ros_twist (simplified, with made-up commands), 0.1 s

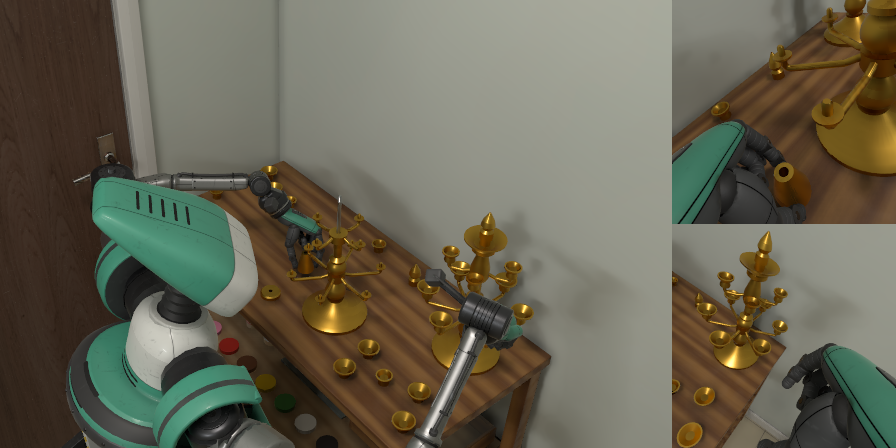R 518 -270 309, -9 24 -97, 92 40 1, 38, tips 15 11 125, 15 83 125, 6 44 74, -10 40 66, -21 39 60. L 482 331 40, -12 -35 -93, -95 30 1, 20, tips 15 -22 124, 16 -69 125, 7 -44 66, -9 -40 58, -21 -39 53. Base. Camera -166 -1066 1336, 37 71 -61, 90 -44 4

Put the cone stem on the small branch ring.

right_twist: {linear: {x: 0.000, y: 0.000, z: 0.000}, angular: {x: 0.00, y: 0.00, z: 0.00}}
right_gripper: {position: 0.037}
right_thumb: {thumb_x: 0.000, thumb_y: 0.000, thumb_z: 0.000}
right_index: {index_x: 0.000, index_y: 0.000, index_z: 0.000}
right_middle: {middle_x: 0.000, middle_y: 0.000, middle_z: 0.000}
right_ring: {ring_x: 0.000, ring_y: 0.000, ring_z: 0.000}
right_little: {little_x: 0.000, little_y: 0.000, little_z: 0.000}
left_twist: {linear: {x: 0.064, y: -0.004, z: 0.217}, angular: {x: -0.01, y: 0.00, z: -0.06}}
left_gripper: {position: 0.005}
left_thumb: {thumb_x: 0.000, thumb_y: 0.000, thumb_z: 0.000}
left_index: {index_x: 0.000, index_y: 0.000, index_z: 0.000}
left_middle: {middle_x: 0.000, middle_y: 0.000, middle_z: 0.000}
left_ring: {ring_x: 0.000, ring_y: 0.000, ring_z: 0.000}
left_little: {little_x: 0.000, little_y: 0.000, little_z: 0.000}
cmd_vel: {linear: {x: 0.000, y: 0.000}, angular: {z: 0.00}}
